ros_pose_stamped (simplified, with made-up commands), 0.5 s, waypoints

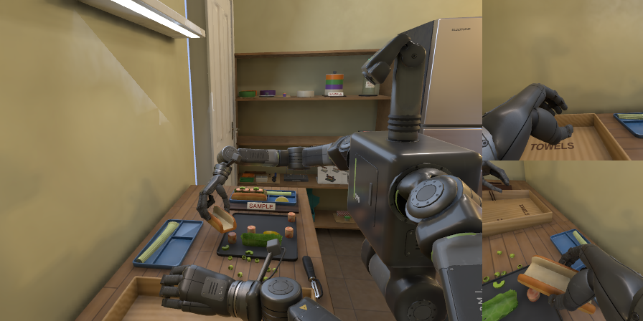R 478 -254 958, -26 36 -90, 82 57 -1, 59, tips 15 8 125, 24 82 126, 6 82 126, -10 42 58, -21 41 52. L 488 181 1003, 58 -58 -57, -79 -22 -58, 29, tips 15 -25 125, 21 -69 126, 4 -69 125, -12 -70 121, -27 -72 109. Base. Camera 334 699 1404, 6 -96 -26, -100 -5 -2
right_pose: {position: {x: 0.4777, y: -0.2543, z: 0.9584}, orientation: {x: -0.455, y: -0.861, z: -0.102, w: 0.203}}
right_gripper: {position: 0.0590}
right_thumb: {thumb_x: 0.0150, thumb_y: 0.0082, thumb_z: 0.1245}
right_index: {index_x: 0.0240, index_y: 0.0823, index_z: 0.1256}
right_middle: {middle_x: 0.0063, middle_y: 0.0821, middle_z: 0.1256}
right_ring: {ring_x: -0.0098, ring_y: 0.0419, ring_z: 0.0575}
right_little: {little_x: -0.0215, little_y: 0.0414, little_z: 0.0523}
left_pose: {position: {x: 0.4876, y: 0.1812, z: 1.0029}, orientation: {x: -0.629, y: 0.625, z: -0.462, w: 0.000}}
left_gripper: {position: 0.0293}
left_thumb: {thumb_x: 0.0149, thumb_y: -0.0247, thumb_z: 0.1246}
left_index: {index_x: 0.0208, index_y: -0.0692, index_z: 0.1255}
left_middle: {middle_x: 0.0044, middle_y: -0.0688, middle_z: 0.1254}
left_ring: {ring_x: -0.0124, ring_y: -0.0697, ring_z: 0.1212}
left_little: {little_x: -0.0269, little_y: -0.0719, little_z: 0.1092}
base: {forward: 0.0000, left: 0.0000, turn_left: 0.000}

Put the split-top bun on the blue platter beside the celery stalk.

right_pose: {position: {x: 0.5535, y: -0.1991, z: 0.9577}, orientation: {x: -0.618, y: -0.754, z: -0.142, w: 0.172}}
right_gripper: {position: 0.0433}
right_thumb: {thumb_x: 0.0153, thumb_y: 0.0145, thumb_z: 0.1244}
right_index: {index_x: 0.0239, index_y: 0.0791, index_z: 0.1256}
right_middle: {middle_x: 0.0063, middle_y: 0.0779, middle_z: 0.1252}
right_ring: {ring_x: -0.0099, ring_y: 0.0414, ring_z: 0.0580}
right_little: {little_x: -0.0211, little_y: 0.0414, little_z: 0.0523}
left_pose: {position: {x: 0.4877, y: 0.1813, z: 1.0028}, orientation: {x: -0.629, y: 0.626, z: -0.462, w: 0.000}}
left_gripper: {position: 0.0294}
left_thumb: {thumb_x: 0.0148, thumb_y: -0.0248, thumb_z: 0.1246}
left_middle: {middle_x: 0.0044, middle_y: -0.0685, middle_z: 0.1254}
left_ring: {ring_x: -0.0124, ring_y: -0.0688, ring_z: 0.1212}
left_little: {little_x: -0.0270, little_y: -0.0720, little_z: 0.1092}
